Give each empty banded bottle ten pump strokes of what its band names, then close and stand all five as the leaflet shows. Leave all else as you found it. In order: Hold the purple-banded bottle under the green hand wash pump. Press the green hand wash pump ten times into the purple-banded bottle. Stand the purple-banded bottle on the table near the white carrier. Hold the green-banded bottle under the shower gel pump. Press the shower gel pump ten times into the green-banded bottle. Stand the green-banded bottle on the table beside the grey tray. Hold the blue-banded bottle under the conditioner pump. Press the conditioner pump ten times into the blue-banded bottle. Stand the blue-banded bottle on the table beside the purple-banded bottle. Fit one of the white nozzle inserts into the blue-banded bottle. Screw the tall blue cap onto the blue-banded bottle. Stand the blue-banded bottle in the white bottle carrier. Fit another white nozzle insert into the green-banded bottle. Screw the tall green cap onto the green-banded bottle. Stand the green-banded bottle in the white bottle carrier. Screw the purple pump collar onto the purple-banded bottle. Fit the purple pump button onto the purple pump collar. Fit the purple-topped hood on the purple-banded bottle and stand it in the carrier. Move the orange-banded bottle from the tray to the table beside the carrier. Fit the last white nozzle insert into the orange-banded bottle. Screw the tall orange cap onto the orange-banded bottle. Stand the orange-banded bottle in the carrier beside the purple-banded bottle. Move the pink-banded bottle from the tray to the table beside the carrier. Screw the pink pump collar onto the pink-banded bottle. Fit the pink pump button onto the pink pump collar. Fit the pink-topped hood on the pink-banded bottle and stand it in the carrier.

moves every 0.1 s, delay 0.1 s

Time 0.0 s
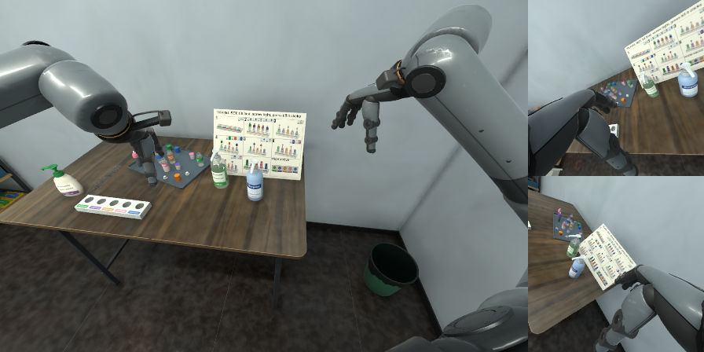C540 R553560356500600500469500595096t517487622i529606624m506607625r482607621e613567284 L434574347500600501531500405096t517513622i529394623m506393625r482393621e383535255 E481540

hold
R500498500 L500497500
R500492500e500492500 L500492500e500492500
R500484500e500484499 L500485500e500484500
R500478499e500479500 L500478499e500478500
R500474499e500476501 L500474499e501477500
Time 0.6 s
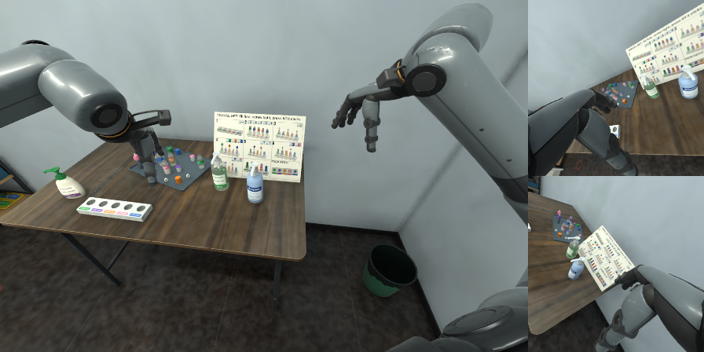C540 R553559356500600500469500595096t517487622i529606624m506607625r482607621e613568284 L434574347500600500531500405096t517513622i529394623m506393625r482393621e383536255 E481540

R500476500e500478501 L500476500e500479500
R500478500e500479501 L500477500e500479500
R500481500e500481500 L500481500e500480500
R500481500e500481500 L500481500e500481500
R500481499e500481500 L500481500e500482500
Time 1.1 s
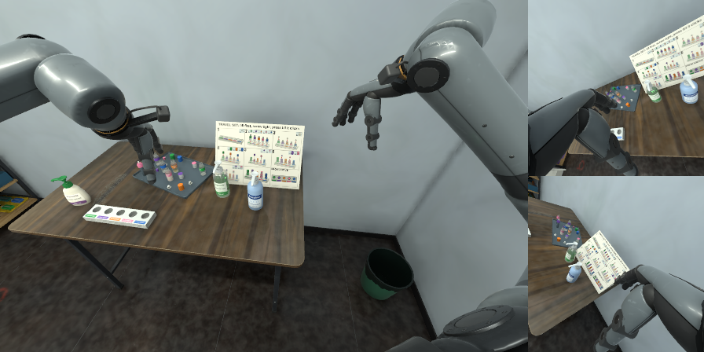C540 R553558356500600500469500595096t517487622i529606624m506607625r482607621e613567285 L434572347500600501531500405096t517513622i529394623m506393625r482393621e383535255 E481540

R500481500e500481500 L500481500e500482500
R500482500e500482500 L500483499e500482500
R500485500e500484499 L500485500e499483500
R500491500e500488498 L500490500e499486500
hold
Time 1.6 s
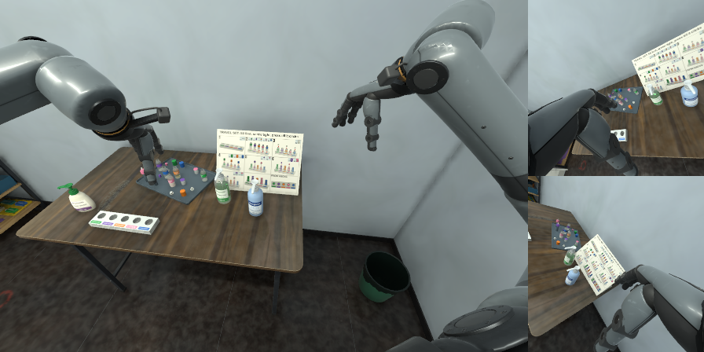C540 R553559356500600500469500595096t517487622i529606623m506607625r482607621e613567284 L434573347500600501531500405096t517513622i529394623m506393625r482393621e383536256 E481540

R500500500
hold
hold
hold
R500499499 E507506
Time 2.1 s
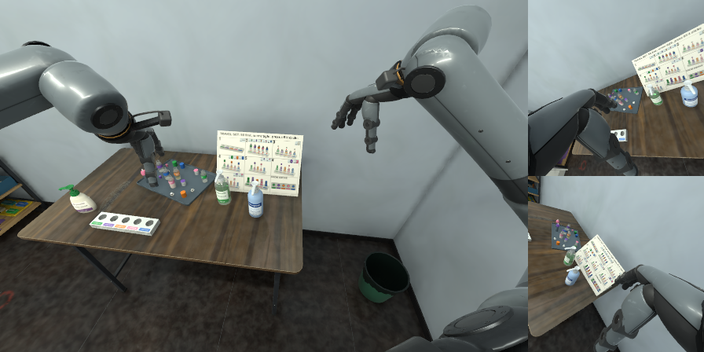C540 R553560356500600500469500595096t517487622i529606623m506607625r482607621e613567284 L434574347500600500531500405096t517513622i529394623m506393625r482393621e383535255 E481540

E528525
E553548
E570563
E565559
hold
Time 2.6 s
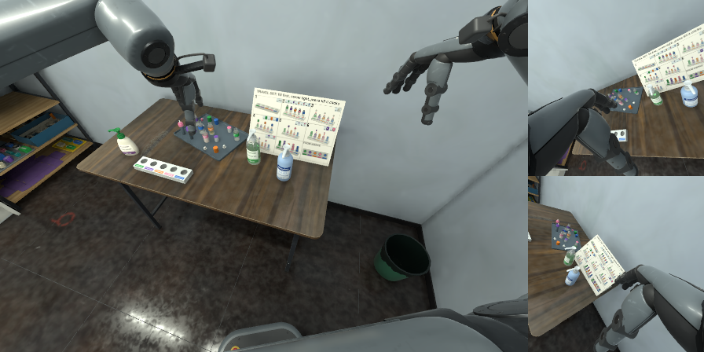C551 R581555343500600500491500600096t517487622i529606623m506607625r482607621e623562260 L462569360500600500509500400096t517513622i529394623m506393625r482393621e393531283 E494552

hold
hold
L500500500
hold
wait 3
L501500499500500499500
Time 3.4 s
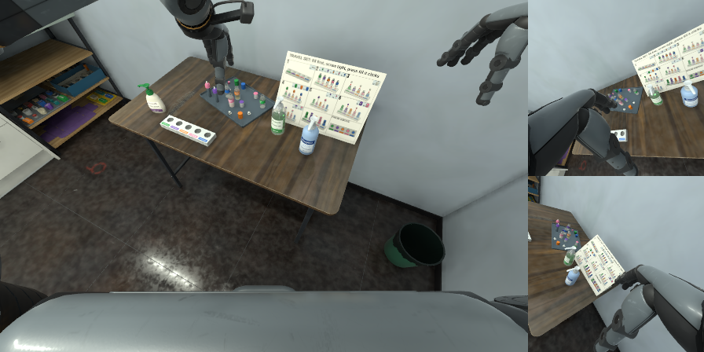C557 R592553336500600500501500600096t517487622i529606623m506607625r482607621e625560248 L476567365500600500499500400096t517513622i529394623m506393625r482393621e399529295 E500557

L504501498499499496500
L507501498498497493500
L510501497498495490500
L513502495497494486500e497503498
L515501494495493483500e496503497
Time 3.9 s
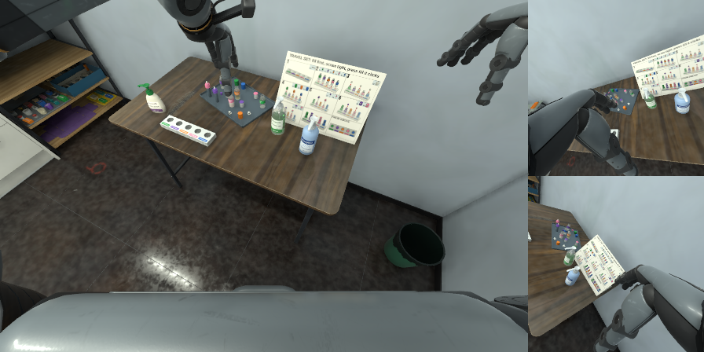C557 R592553336500600500501500600096t517487622i529606623m506607625r482607621e625560248 L481568364513599498504497400096t517513622i529394623m506393625r482393621e398530295 E500557

L518500493494491480500e496506498
L520498492492489477500e496507498
L522496492490488474500e495507497
L522492492488486471500
L522488493485483469500
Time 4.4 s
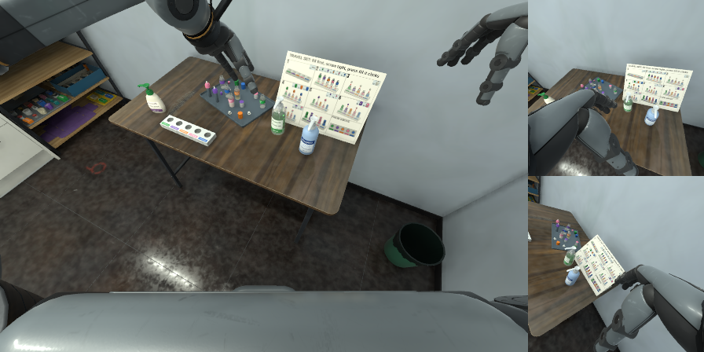C557 R592553336500600500501500600096t517487622i529606623m506607625r482607621e625560248 L493566359555583490518477405096t517513622i529394623m506393625r482393621e396533294 E500557

L520485494483481467500e493511495
L518482496480480465500e493508494
L514479498476479463500e492510493
L510476501473478462500
L505474505470476461500
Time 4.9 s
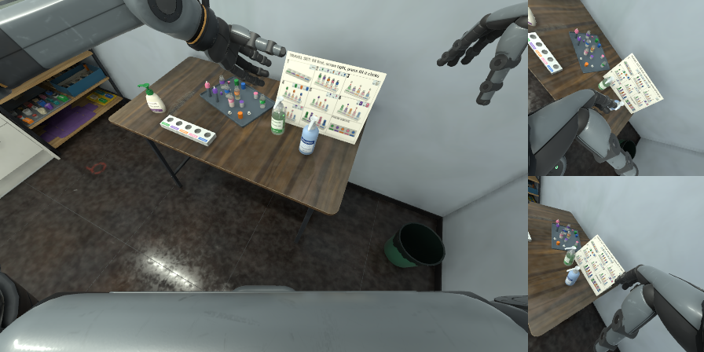C557 R592553336500600500501500600096t517487622i529606623m506607625r482607621e625560248 L504554357596528498519429432096t517513622i529394623m506393625r482393621e392539291 E500557

L499473509467476460500
L492474513464476458500
L486477516462476458500e491510490
L480481519459477457500
L474485521457478456500
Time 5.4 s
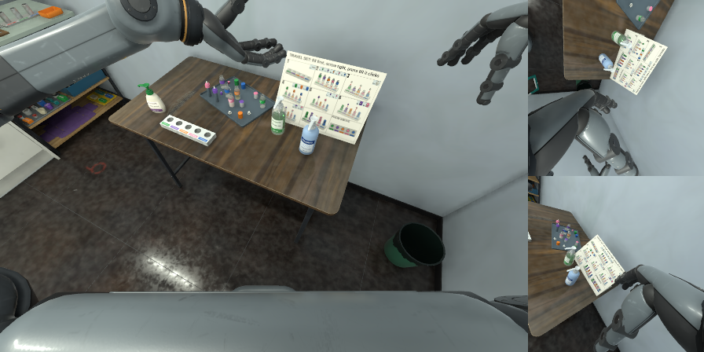C557 R592553336500600500501500600096t517487622i529606623m506607625r482607621e625560248 L500538366582468547467406494096t517513622i529394623m506393625r482393621e388546287 E500557

L470491522457479455500
L465497523456479454500
L462503523456480454500
L461508521457481453500
L460514519459482453500
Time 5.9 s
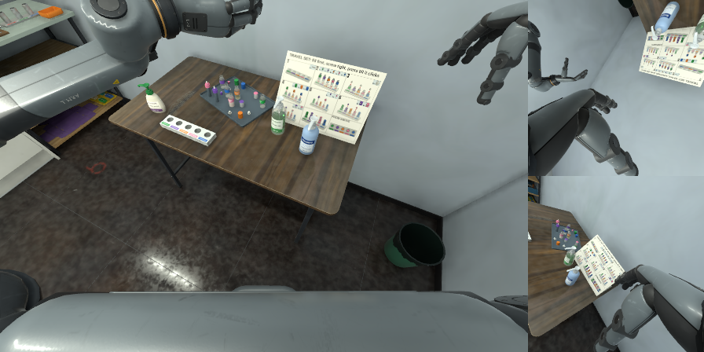C557 R592553336500600500501500600096t517487622i529606623m506607625r482607621e625560248 L480536380526485595405479523096t517513622i529394623m506393625r482393621e384551280 E500557

L460518517461482452500e494515487
L460522515462481452500
L460525513464481453500
L462528509467480455500e495508488
L463529507469479455500e495506488
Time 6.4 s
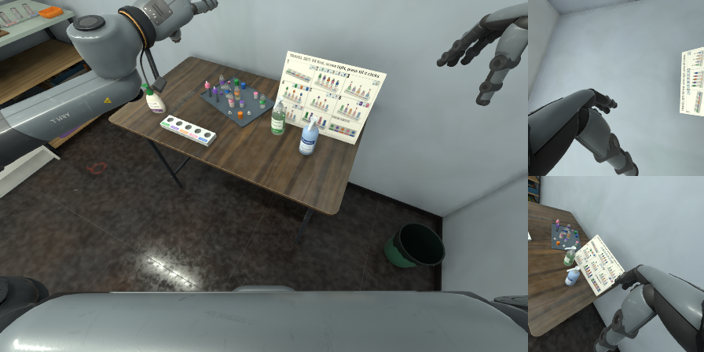C557 R592553336500600500501500600096t517487622i529606624m506607625r482607621e625560248 L457550389506546588428564472096t517513622i529394623m506393625r482393621e380557274 E500557

L465530504472479457500e495505488
L466531502475479460500e496505489
L468531500478479462500e496504489
L470531498480478465500e496504489
L472530495481479469500e497503491
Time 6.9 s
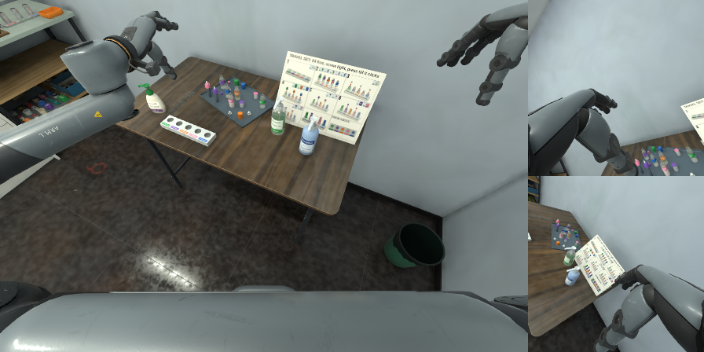C557 R592553336500600500501500600096t517487622i529606623m506607625r482607621e625560248 L438568390526573563507563423096t517513622i529394623m506393625r482393621e378559267 E500557

L475527494483480472500e497501492
L477526493486480475500e498501494
L480525493488482478500e498502493
L482522493489484481500e498500494
L485519493491485485500e499500497
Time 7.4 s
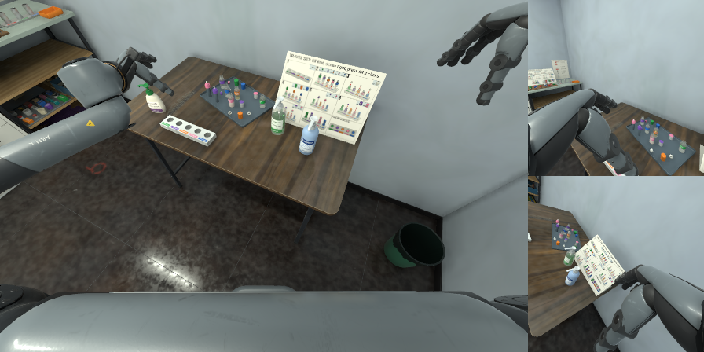C557 R592553336500600500501500600096t517487622i529606623m506607625r482607621e625560248 L426583386542573554559523422096t517513622i529394623m506393625r482393621e376561262 E500557

L488516493492487488500
L490513494494490491500
L492509495496493494500
L495505497497496496500
L498502499499498498500
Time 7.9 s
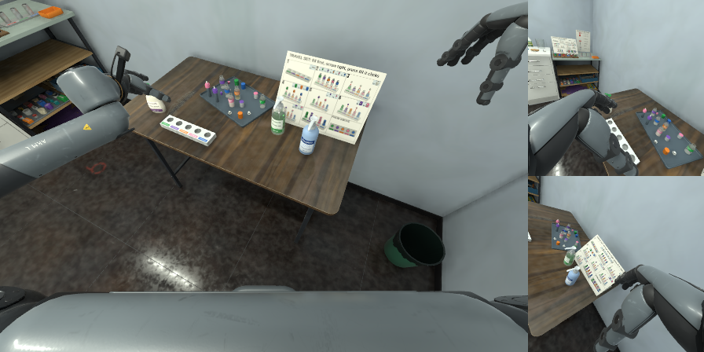C557 R592553336500600500501500600096t517487622i529606623m506607625r482607621e625560248 L420590383546571554575501434096t517513622i529394623m506393625r482393621e375561260 E500557

hold
hold
hold
R506500500
R514500500
R526500500
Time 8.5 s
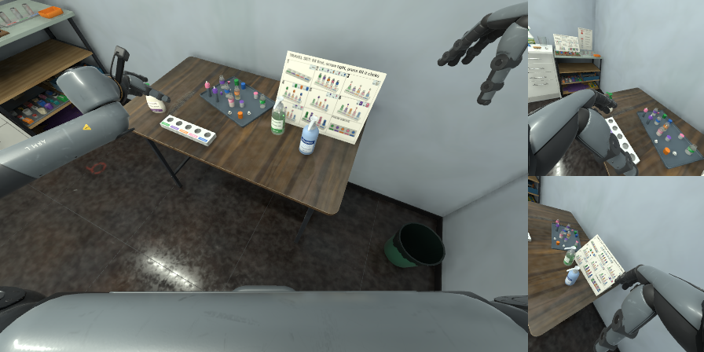C557 R593553336500600500501500600096t517487622i529606623m506607625r482607621e625561248 L420591383546571554576500435096t517513622i529394623m506393625r482393621e375561260 E500557

R537499500
R542500500
R540500500
R530500500
R518499501
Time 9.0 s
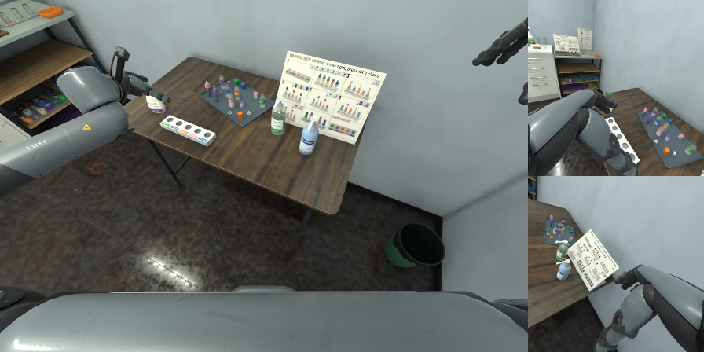C557 R612553336499600500501500600096t517487622i529606623m506607625r482607621e625564246 L420590383546571554576500435096t517513622i529394623m506393625r482393621e375561260 E500557

R508499501
hold
hold
hold
B500500504
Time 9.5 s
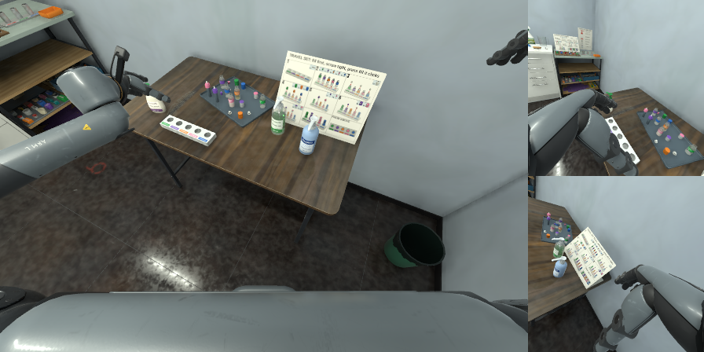C557 R617553336500600499501501600096t517487622i529606623m506607625r482607621e625564245 L420591383546571554576500435096t517513622i529394623m506393625r482393621e375561260 E500557

B500500515
B500500532
R498499500 L497501499 B500500549
R496499501 B500500560
B500500566
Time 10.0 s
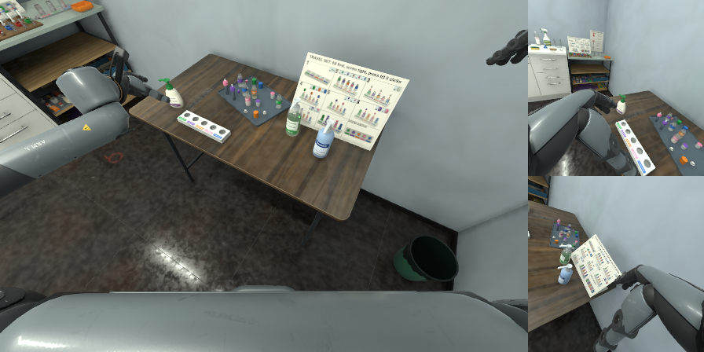C557 R617553336500600500501500600096t517487622i529606623m506607625r482607621e625564242 L419591383546571554576501435096t517513622i529394623m506393625r482393621e376561263 E500557

B500500567
L500499499 B500500565
B500500560
B500500549
B500500534
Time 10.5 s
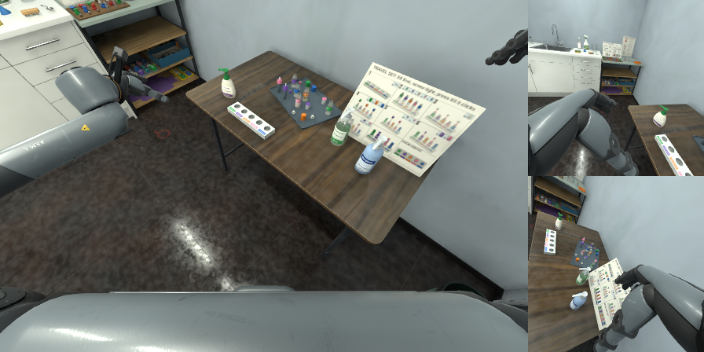C557 R617553336500600499501501600096t517487622i529606623m506607625r482607621e625564243 L419591383546571554576500435096t517513622i529394623m506393625r482393621e376561262 E500557

R501500499 L501500501 B500500517
L503499501 B502500504
R503501499 L504499500 B506500498
B513500498
B520500499
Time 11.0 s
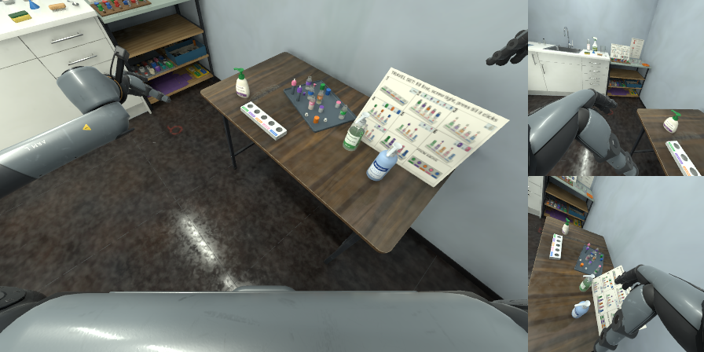C556 R617553336500600500502500600096t517487622i529606623m506607625r482607621e625564246 L420590383546570554576501435096t517513622i529394623m506393625r482393621e375562260 E500557

B527500500
B533500500
B539500501
B545500501
R501500501 B550500500
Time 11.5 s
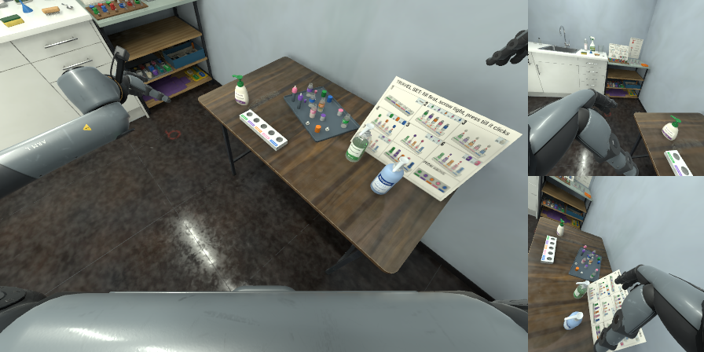C557 R617553336500600500501500600096t517487622i529606623m506607625r482607621e625564243 L420590383546570554576500435096t517513622i529394623m506393625r482393621e375562258 E500557

B555500500
B559500500
B562500500
B566500500
B567500500
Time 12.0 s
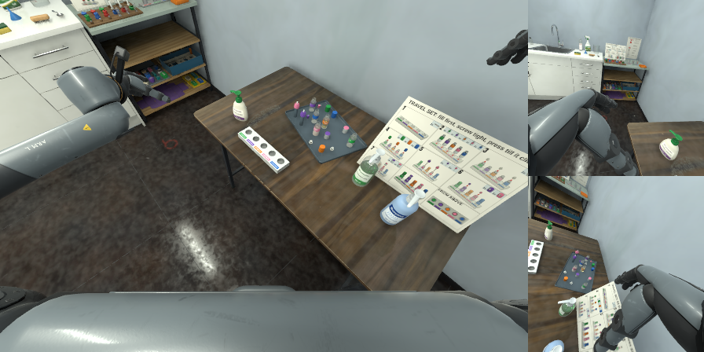C557 R617553336500600500501500600096t517487622i529606623m506607625r482607621e625564242 L420590383546570554576500435096t517513622i529394623m506393625r482393621e375562256 E500557

B569500500
B571500500
B571500500
B571500500
B570500500
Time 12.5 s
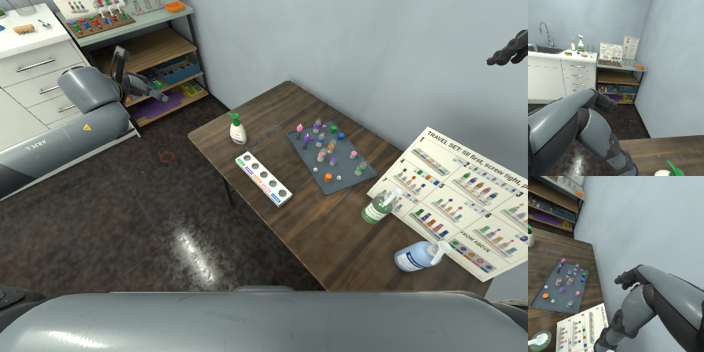C557 R617553336500600499501501600096t517487622i529606623m506607625r482607621e625564241 L420591383546571554576500435096t517513622i529394623m506393625r482393621e375562256 E500557

B568500500
B565500500
B562500500
B559500500
B556500500
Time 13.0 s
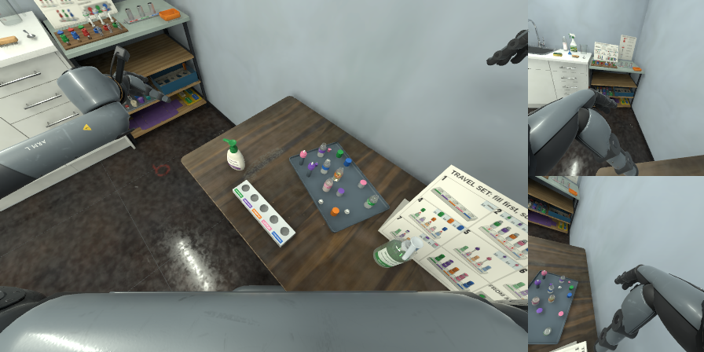C557 R617553335500600499501501600096t517487622i529606623m506607625r482607621e625564242 L420591383546571554576500435096t517513622i529394623m506393625r482393621e375562256 E500557

B550500500
B545500500
B539500500
B534500500
B527500500
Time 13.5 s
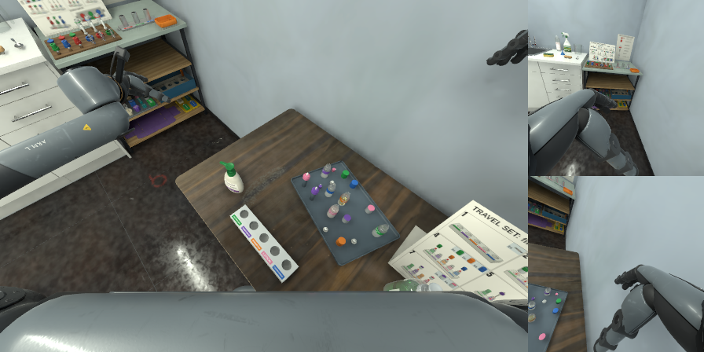C557 R617553335500600499501501600096t517487622i529606623m506607625r482607621e625564243 L420591383546571554576500435096t517513622i529394623m506393625r482393621e375562257 E500557

B520500500
B513500500
B507500500
R500499497 B502500495
B500500483
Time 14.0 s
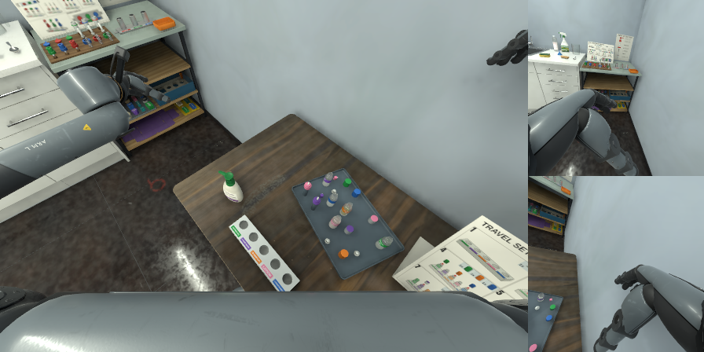C557 R617553335500600499501501600096t517487622i529606623m506607625r482607621e625564245 L420591383546571554576500435096t517513622i529394623m506393625r482393621e375562259 E500557

B500500466
R502500499 L502500501 B500500450
L504500502 B499500440
R503501499 B500500434
B500500432
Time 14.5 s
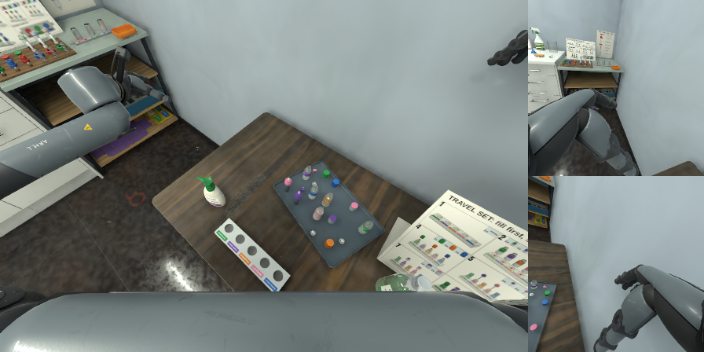C557 R617553335500600499501501600096t517487622i529606623m506607625r482607621e624564248 L420591383546571554576500435096t517513622i529394623m506393625r482393621e374562257 E500557

B500500435
B500500443
B500500453
R499500501 L499500500 B500500467
B500500483
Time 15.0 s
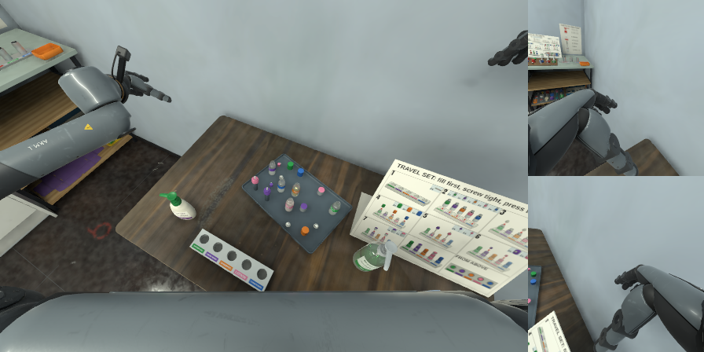C557 R617553335500600500501500600096t517487622i529606623m506607625r482607621e624565247 L420591383546571554576500435096t517513622i529394623m506393625r482393621e375562259 E500557

R497499501 L497500499
R497499501
hold
hold
hold
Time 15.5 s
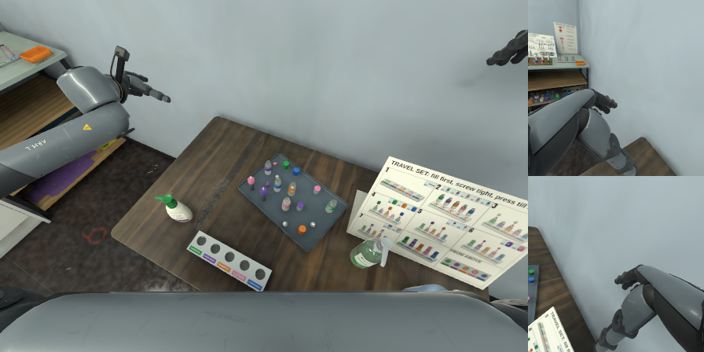C557 R617553336500600499501501600096t517487622i529606623m506607625r482607621e625564245 L420591383546571554576500435096t517513622i529394623m506393625r482393621e376562260 E500557

hold
hold
hold
hold
Lr500502501
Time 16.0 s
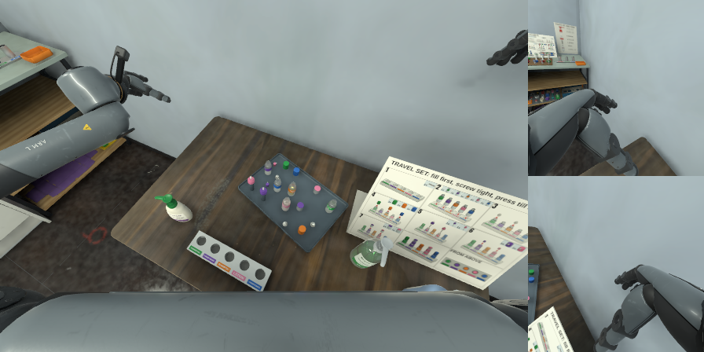C557 R617553336500600499501501600096t517487622i529606623m506607625r482607621e625564245 L420591383546571554576500435096t517513622i529394623m506393625r482393621e375562260 E500557

Lr502525501
Lr505555485
Lr504558459
Lr502536450
Lr500513466
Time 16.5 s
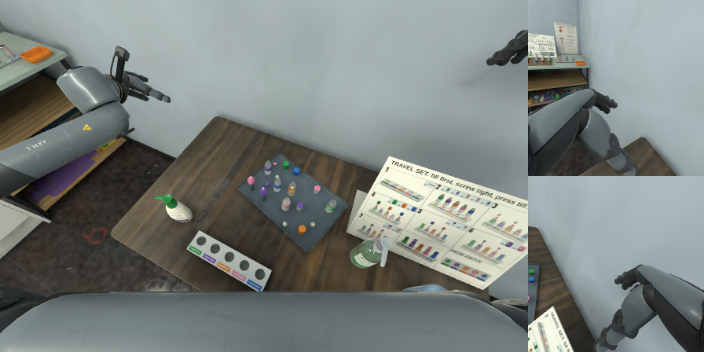C557 R617553336500600499501501600096t517487622i529606623m506607625r482607621e625564245 L420591383546571554576500435096t517513622i529394623m506393625r487455593e375562260 E500557

Lr500503487
Lr500501494
L501501500t500497501i500503501m500503500r500499496
L506505499500503500500t500492502i499508501m500509500r500499497
L514512499500507500500t500488502i499511501m500512500
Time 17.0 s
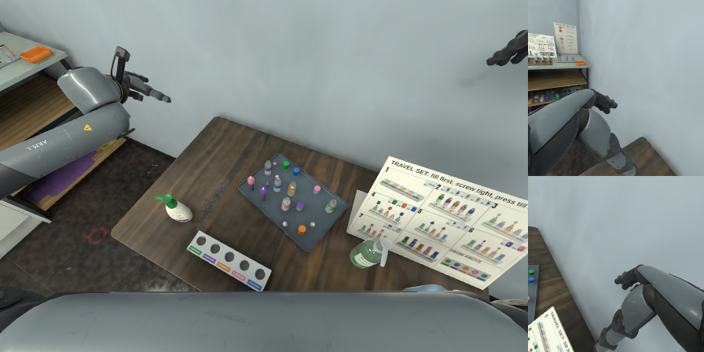C557 R617553336500600499501501600096t517487622i529606623m506607625r482607621e625564245 L420591383546571554576500435096t517511622i529396624m506395625r487460568e375562260 E500557

L525523498500512500500t500490501i499512500m500512500
L535533498500516500500t500489500i499511500m500512500
L542538497500519500500t500491500i499511500m500512500
L546541497500522500500t500490500i499512500m500512500e510518511
L547542497500522500500t500490500i500504500m500505500e511514515
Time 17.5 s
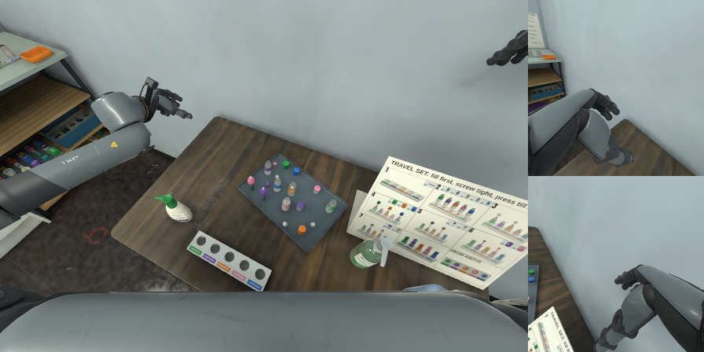C557 R617553336500600500501500600096t517487622i529606623m506607625r482607621e625564245 L438607381559571538554500416062t517494624i527415625m506415625r487460567e378570262 E500557

L546541497500522499500t500492500i500505500m500505500
L547542497500522499500i500504499m500504499r500500499
L547541497500521500500t501477496i499515498m500514497r500500497
L547541497500522500500t500499499i500501500m500501500r500501500
L546540498500521500500i500496501r500500501
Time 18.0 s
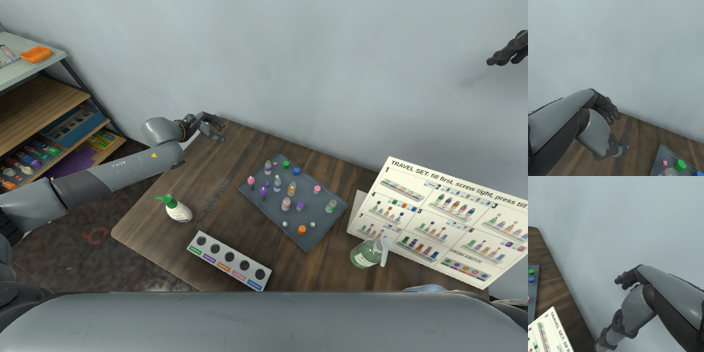C557 R617553336500600500502500600096t517487622i529606623m506607625r482607621e625564245 L465631378570571510515500401030t517475623i526429624m506428623r487460565e387577273 E500557

L540535499500518500500t499510501
L536531498500516500500
L533528499500515500500
L532529499500515501500e549475545
L530528500500515501500
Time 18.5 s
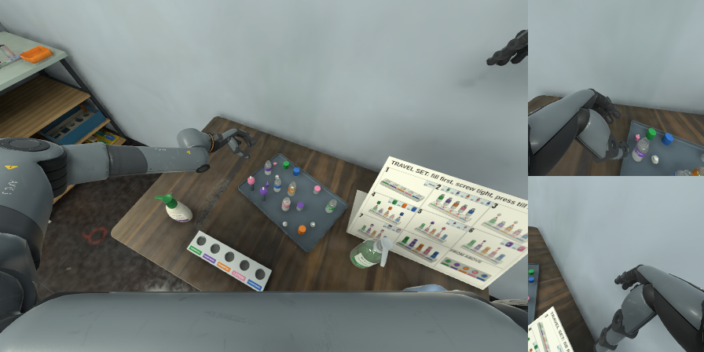C557 R617553336500600500502500600096t517487622i529606623m506607625r482607621e625564245 L487649376570570487481500402046t517484623i526422625m506422624r487460567e403568296 E500557

L525523499500512501500
L516513499500508501500
L507507498
hold
hold
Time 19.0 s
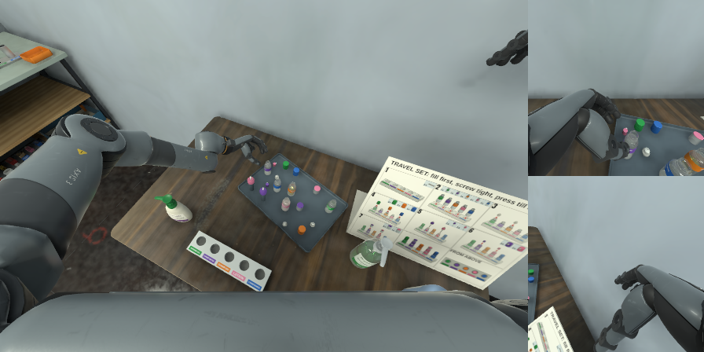C557 R617553336500600499501501600096t517487622i529606623m506607625r482607621e625564245 L497658375566571475465500406046t517484623i526422625m506422624r487460567e423567307 E500557

hold
hold
hold
hold
hold
hold
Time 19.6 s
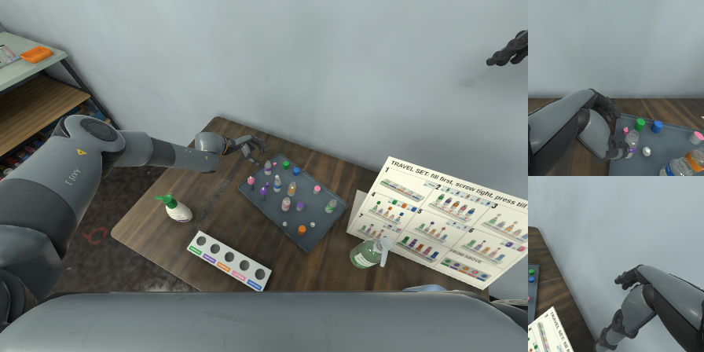C557 R617553336500600499501501600096t517487622i529606623m506607625r482607621e625564245 L497658375566571475465500406046t517484623i526422625m506422624r487460567e423567307 E500557

L502507496t500498500i500502500m500502500
L505514491t500494500i500503500r500500499
L510519490t500499500i500502500r500501500
L515520491r500500501
L514516493r500500501
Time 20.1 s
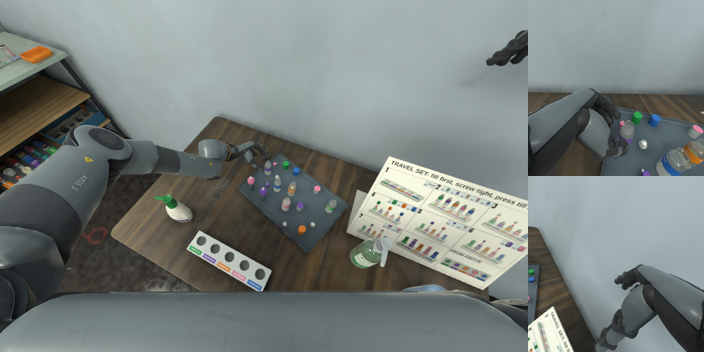C557 R617553336500600499501501600096t517487622i529606623m506607625r482607621e625564245 L500665372566571475465500406041t517481623i526424625m506424624r487460567e424572305 E500557

L510510496
L505505498
hold
hold
Lt500497500i500504500m500502500
Lt500495500i499506500m500504500
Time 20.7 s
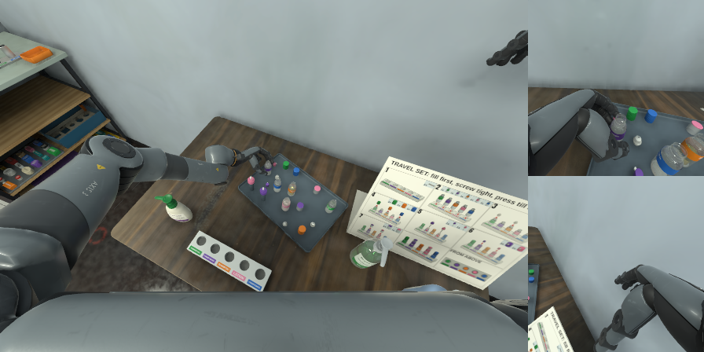C557 R617553336500600499501501600096t517487622i529606623m506607625r482607621e625564245 L503669370566571475465500406042t517483623i526424625m506424624r487460567e428577304 E500557

Li499506500m500504500
Lt500496500i499506500m500504500
Lt500496500i499506500m500504500
Lt500496500i499506499m500504500
Lt500496500i499506499m500504500
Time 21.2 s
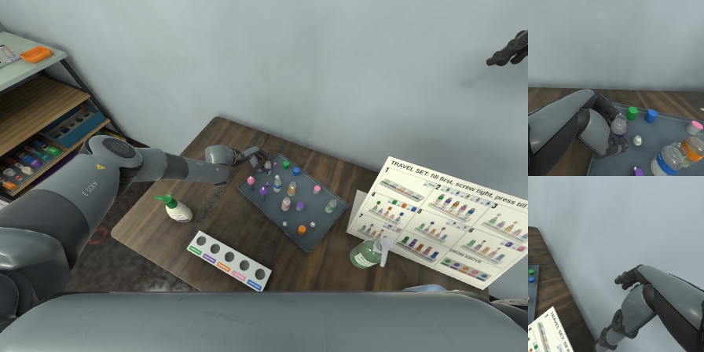C557 R617553336500600499501501600096t517487622i529606623m506607625r482607621e625564245 L503669370566571475465500406027t517476624i525434625m506431624r487460567e428577304 E500557

Lt500501500i500501500m500504500
Lm500504500
Lt501495499i500502499m500501499r500500499
Lt501486497i500506498m500503498r500500497
Lt501482496i499507498m500505498
